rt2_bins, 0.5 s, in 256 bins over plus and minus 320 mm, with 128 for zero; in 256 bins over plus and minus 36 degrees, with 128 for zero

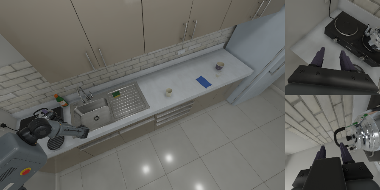R 552 -249 279, 99 16 7, 4 19 -98, 48. L 472 80 216, 70 0 -72, 0 -100 0, 50. Base. Camera -689 -456 1394, 41 -41 -81, -77 -64 -7

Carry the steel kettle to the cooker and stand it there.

0 123 127 129 128 128 128 125 128 128 128 128 128 128 120 128 128 128
